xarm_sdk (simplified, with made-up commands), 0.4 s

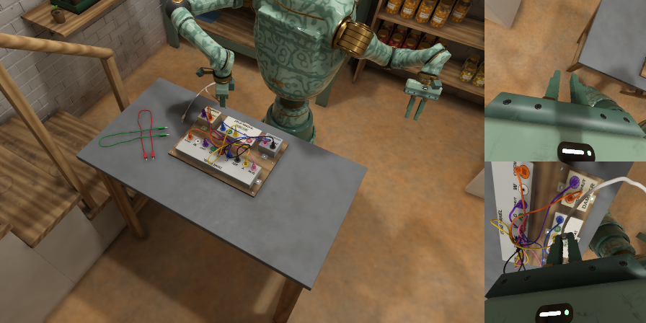R 415 -74 179, 2 -2 -100, -76 -65 0, 11. L 59 533 239, 48 18 -86, 34 -94 0, 20. Base. Camera 1137 643 1195, -44 -38 -81, -65 76 0
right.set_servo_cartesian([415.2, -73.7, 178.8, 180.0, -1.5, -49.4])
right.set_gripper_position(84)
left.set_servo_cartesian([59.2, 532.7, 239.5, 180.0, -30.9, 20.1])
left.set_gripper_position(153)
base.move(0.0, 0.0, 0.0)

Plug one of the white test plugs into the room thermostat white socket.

right.set_servo_cartesian([410.3, 10.1, 157.7, 180.1, -26.1, -28.6])
right.set_gripper_position(0)
left.set_servo_cartesian([58.8, 532.8, 239.4, 179.9, -30.9, 20.2])
base.move(-0.1, 0.1, 0.0)
